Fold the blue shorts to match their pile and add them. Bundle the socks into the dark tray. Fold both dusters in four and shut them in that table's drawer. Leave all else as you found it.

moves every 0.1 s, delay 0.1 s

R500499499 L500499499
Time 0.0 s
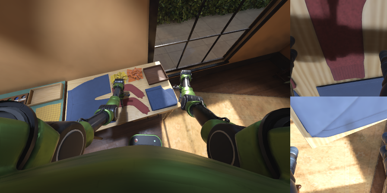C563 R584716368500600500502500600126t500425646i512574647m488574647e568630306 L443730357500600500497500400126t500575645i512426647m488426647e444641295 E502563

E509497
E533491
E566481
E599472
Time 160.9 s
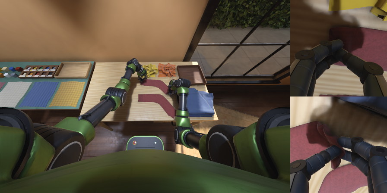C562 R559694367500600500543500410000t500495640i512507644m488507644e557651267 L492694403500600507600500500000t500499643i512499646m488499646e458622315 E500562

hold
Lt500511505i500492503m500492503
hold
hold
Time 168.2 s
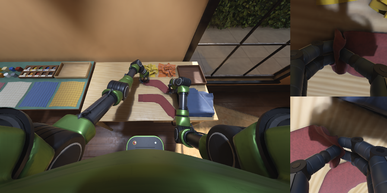C562 R559692368500600499543500409000t500495640i512507644m488507644e557651267 L496700402494600502600506500000t500507639i512490643m488490643e462613321 E500562

L501498498500500502500t500482490i500517493m500516493
L500498498500500502500i500517493m500517493
L501498498t500481490
L501498498i500518492m500517492
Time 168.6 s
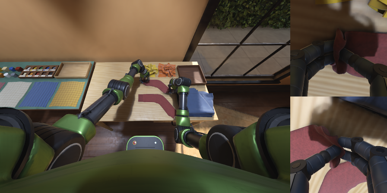C562 R559692368500600500543500409000t500495640i512507644m488507644e557651267 L496700402492600501600508500000t500507640i512490643m488491643e463612322 E500562

L502499498t500480490
L502499498t500480489m500518491
L502499498i500519491
L502498498t500481489m500519491
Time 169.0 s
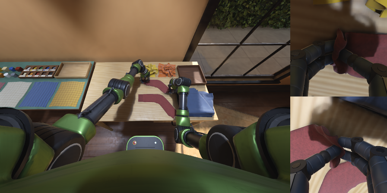C562 R559692368500600500543500409000t500495640i512507644m488507644e557651267 L497700402492600501600508500000t500506640i512491644m488491644e464611323 E500562

L501498498
hold
Lt500480488
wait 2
R499497498 L500494498501500499500
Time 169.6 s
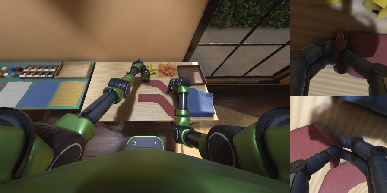C562 R559692368500600500543500409000t500495640i512507644m488507644e557651267 L498700402492600501600508500000t500506640i512492644m488492644e465610323 E500562

R500494497 L500487497503500499500
R500490495 L500479495504500498500
R501487494 L501473492505500497500
R502486492 L502471491505500496500
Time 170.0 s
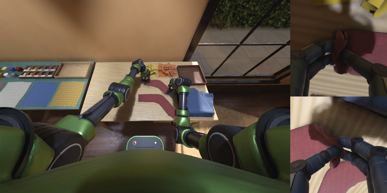C562 R559690367500600500543500409000t500495640i512507644m488507644e557651267 L498697402493600504600507500000t500506640i512492644m488492644e463617318 E500562

R503486491 L503472490506500496500
R504486489 L503474490506500496500
R505486488 L504476489505501496500
R506486487 L506479488
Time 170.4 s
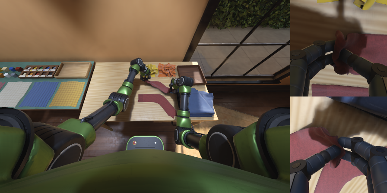C562 R560686365500600500542500409000t500495640i512507644m488507644e557651266 L499687399497599511600503501000t500506640i512492644m488492644e461627309 E500562

R507486485 L508481487
R510485483 L510482485
R513484480 L512483483499500500500
R515484478 L514484480498500500500
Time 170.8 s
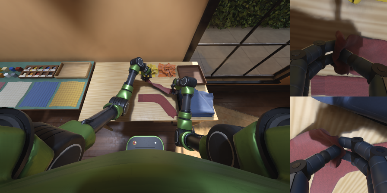C562 R563681360500600500542500409000t500495640i512507644m488507644e557652263 L502680395500599513600500500000t500506640i512492644m488492644e461631305 E500562

R516484476 L514484478
R516485475 L514486476498500500500
R515486474 L514487476498500500500
R513489474 L512489477
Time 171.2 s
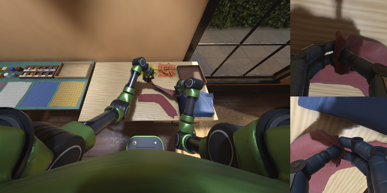C562 R568676353500600500542500409000t500495640i512507644m488507644e557652258 L507675388500599512600500500000t500506640i512492644m488492644e462634301 E500562

R511491476 L510492477498500500500
R507495477 L505496478
R502498478 L502499479
R497505479 L497506479
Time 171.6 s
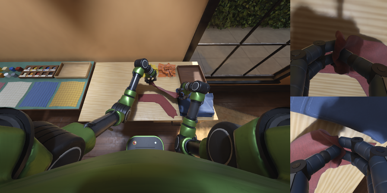C562 R572672344500600500543500409000t500495640i512507644m488507644e556653253 L511672381500600510600500500000t500506640i512492644m488492644e463637297 E500562

R492511480 L493511480
R489517481 L488518481499500500500
R487521482 L486521482
R487522482 L486522482
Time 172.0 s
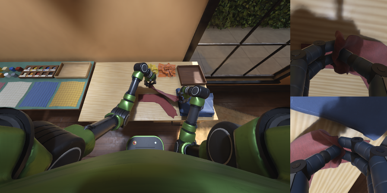C562 R571676338500600500543500409000t500495640i512507644m488507644e554653246 L509676374500600509600500500000t500506640i512492644m488492644e461641291 E500562

R487521482 L487521481
R488519481 L488520481
R488518481501500500500 L489518481
R489518481 L489518482
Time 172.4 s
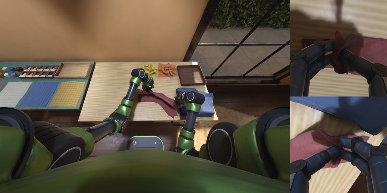C561 R567683332500600499542500409000t500495640i512507644m488507644e552652236 L505683368500600509600500500000t500506640i512492644m488492644e458645284 E500562

R489518481 L489518481
R489518482 L489518482
R489518482 L489518482
R491516484 L491515485
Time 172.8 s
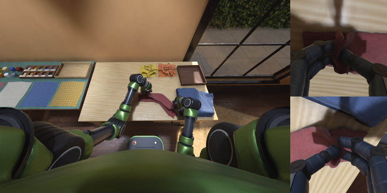C561 R563690326500600500542500409000t500495640i512507644m488507644e550651228 L501690362500600509600500500000t500506640i512492644m488492644e455648277 E500562

R493512487 L493512488
L496506492
R498503496
hold
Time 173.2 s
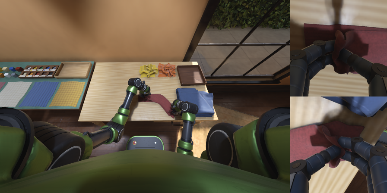C561 R560694322500600500542500409000t500495640i512507644m488507644e549649222 L499694358500600509600500500000t500506640i512492644m488492644e453649272 E500562

hold
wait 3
L500500500
hold
hold
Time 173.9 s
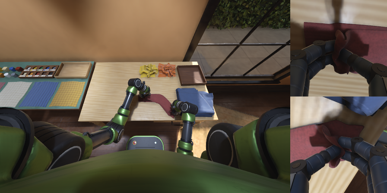C561 R560695321500600500542500409000t500495640i512507644m488507644e549649221 L499695358500600509600500500000t500506640i512492644m488492644e453649272 E500562

L500500500
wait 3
R499501499 L499501499
R499503498 L499503498499500499500
R499505497 L498505498497500499500
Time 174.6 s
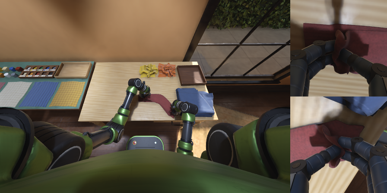C561 R560695321500600500542500409000t500495640i512507644m488507644e549649221 L499695358500600509600500500000t500506640i512492644m488492644e453649272 E500562

R499507497 L497506498496500500500
R499507497 L497506498
R499505498 L498506498497500500500
R499503498
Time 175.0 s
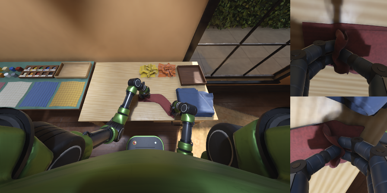C561 R560697320500600500542500409000t500495640i512507644m488507644e549649221 L498697357500600505600500500000t500506640i512492644m488492644e453649273 E500562

hold
L499500498
hold
hold
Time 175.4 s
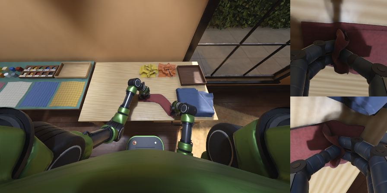C561 R560698320500600500542500409000t500495640i512507644m488507644e549649220 L498698357500600503600500500000t500506640i512492644m488492644e453649274 E500562

hold
R500499497498500499500t500518490i500484492m500484491 L498499499500500502500t500482490i500516492m500517492
R501499496497500498500t500506498i500494498m500494497 L496499499500500504500t500494498i500507498m500507497
R501499496t500492504i500505502m500506502 L496499500t500507504i500495502m500495502
R501499496t500487505i500510503m500510502 L496500500t500514505i500490503m500490502
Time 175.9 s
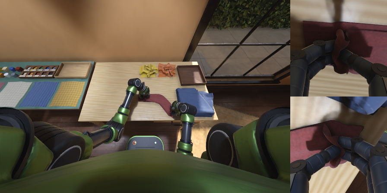C561 R560698320501600498542498409000t500495641i512508644m488507644e549649220 L497698357498600503600502500000t500506641i512491644m488492644e453649273 E500562

R501499496t500483505i500513502m500513502 L496500499t500517505i500487502m500487502
R501499496t500489503i500508502m500508502 L495500499501500499500t500511503i500492502m500492502
R501500496t500493501i500506501m500507501 L495499499t500508501i500493501m500493501
R501500497i500504500m500504500 L496499499t500503500i500496500m500496500
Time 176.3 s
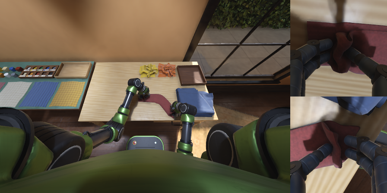C561 R561698319502600497542497409021t500480646i512518647m488518647e549649220 L496698357497600503600503500023t500521646i512481647m488481647e453649273 E500562

R501500497501500501500t500497500i500504500m500504500 L496499499t500505500i500495500m500495500
R501499497 L496500499t500502500i500497500m500497500
R501499496t500496500i500504500m500504500 L496500499t500505500i500495500m500495500
R501499496 L496499499500500499500t500503500i500497500m500497500
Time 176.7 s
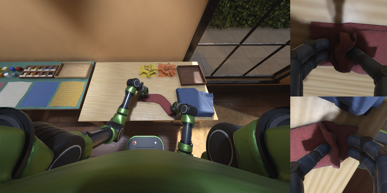C561 R561698318501600498543498410029t500477646i512522647m488522647e548648219 L494698357498600504600502500032t500525646i512476647m488476647e452649273 E500562

R501500496t500496500i500504500m500504500 L496499499t500506500i500494500m500494500
R501500497 L496499500t500502500i500497500m500497500
R501500497t500496500i500504500m500504500 L496500500t500506500i500494500m500494500
R501499496 L496499500t500502500i500497500m500497500
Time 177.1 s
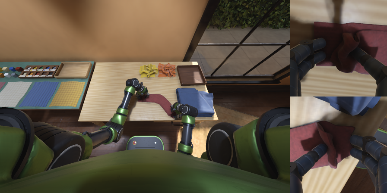C561 R561698317501600498542498409036t500473646i512526647m488526647e547648218 L493698357499600504600501500042t500530646i512471647m488471647e452649272 E500562

R501499496t500495500i500505500m500505500 L495499499t500507500i500493500m500493500
R501499496t500497500i500503500m500503500 L495499499t500503500i500497500m500497500
Rt500495500i500505500m500505500 L495500499t500507500i500493500m500493500
R501500497t500497500i500503500m500503500 L496500499t500503500i500497500m500497500
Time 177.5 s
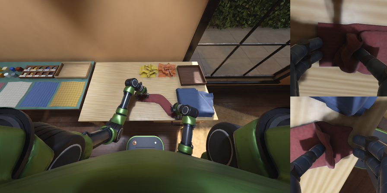C561 R562698316501600498543498410045t500468646i512530647m488530647e547648218 L492698357499600504600501500052t500535646i512466647m488466647e451649272 E500562

Rt500495500i500505500m500505500 L496499499t500506500i500493500m500493500
Rt500497500i500503500m500503500 L496499499t500503500i500497500m500497500
Rt500496500i500505500m500505500 L496499499t500506500i500493500m500493500
L496500499
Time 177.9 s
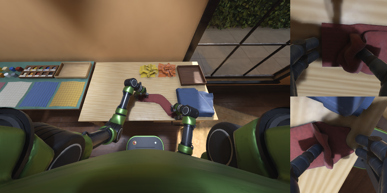C561 R562698315501600498542498409054t500464646i512535647m488535647e546647217 L490698357499600504600501500063t500540646i512461647m488461647e451649272 E500562

hold
hold
hold
hold
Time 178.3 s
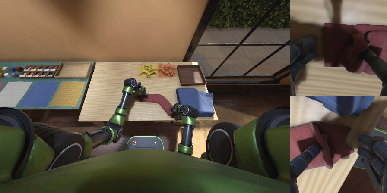C561 R562698315501600498542498409059t500462646i512538647m488538647e546647217 L489698357499600504600501500071t500544646i512456647m488456647e451650272 E500562

R500496499 L499491499501500499500
R499493499 L497482499502500499500
R499491499 L494472499504500499500
R499490499 L490467498505500499500
R500491499 L486466499505500499500
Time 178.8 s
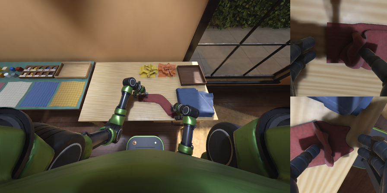C561 R562696315501600498542498409059t500462646i512538647m488538647e546647217 L489693357500600506600500500071t500544646i512456647m488456647e450650271 E500562

R500493500 L481467499505500500500
R500494500 L475470500504500500500
R500495500 L470472500504500500500
R500496499 L464475500504500500500
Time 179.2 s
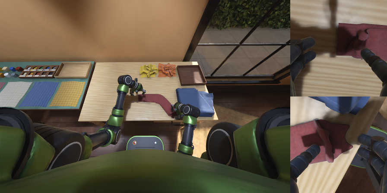C561 R562694315501600498542498409059t500462646i512538647m488538647e547648218 L483682357500599512600500500071t500544646i512456647m488456647e449650269 E500562

R500497499 L459477500504500500500
R500497499 L453481500504500501500
L451484500504500501500
L455489501504500501500
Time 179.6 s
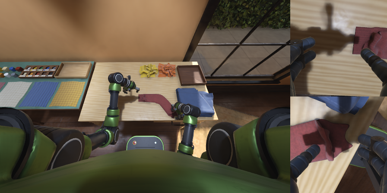C561 R562693315501600498542498409059t500462646i512538647m488538647e547648218 L469674358501599517600499500071t500544646i512456647m488456647e446651268 E500562

L463493501
L477497500
R500499499
L497499499
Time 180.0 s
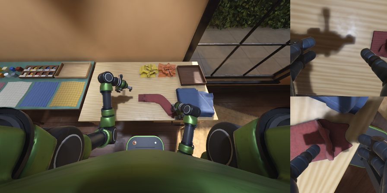C561 R562692315501600498542498409059t500462646i512538647m488538647e547648218 L456671358500598521600500500071t500544646i512456647m488456647e443651268 E500562

hold
hold
R499501500501500500500t500499500
R499503501t500498500i500501500m500501500
R498505502
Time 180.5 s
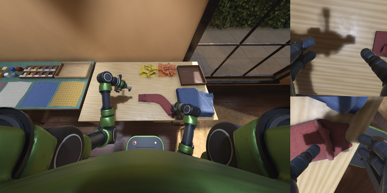C561 R562692315501600499542498409059t500462646i512538647m488538647e547648218 L455671358500598520600500500071t500544646i512456647m488456647e443651268 E500562

R498506503501500501500t500498500i500502500m500502500
R498507503
R498507504502499501500t500498500i500502500m500502500
R498508504
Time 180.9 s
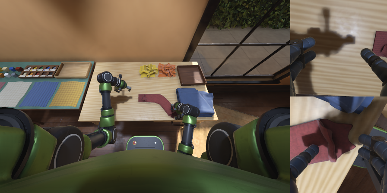C561 R561694317500600499542500409063t500460646i512539647m488539647e547648218 L455671358500598520600500500071t500544646i512456647m488456647e443651268 E500562

R497508504t500498500i500502500m500502500
R497508504
R497507504501500500500
R498506503
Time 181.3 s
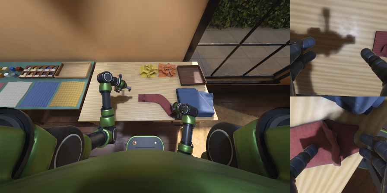C561 R561697318500600501543501410066t500458646i512541647m488541647e548648219 L455671358500598520600500500071t500544646i512456647m488456647e443651268 E500562

R499504502502499500500
R500503501
hold
R500500499500500501500
